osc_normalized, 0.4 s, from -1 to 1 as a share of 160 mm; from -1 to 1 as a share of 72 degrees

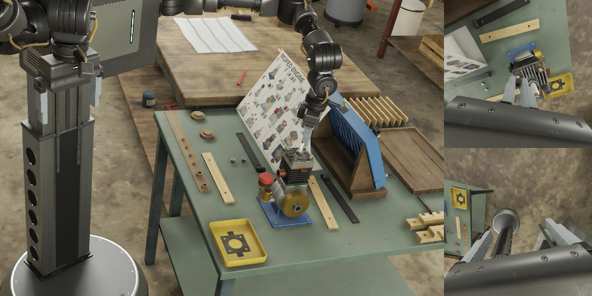R 477 -352 1391, 0 0 -100, 0 -100 0, 110. L 558 440 1062, 0 0 -100, 50 -87 0, 12. Base. Camera 1392 -956 2086, -52 63 -57, 69 71 15

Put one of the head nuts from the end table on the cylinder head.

[0.000, 0.000, 0.000, 0.000, 0.000, 0.000, -1.00, -0.003, 0.001, -0.073, 0.000, 0.000, 0.000, 0.99, 0.000, 0.000, 0.000]
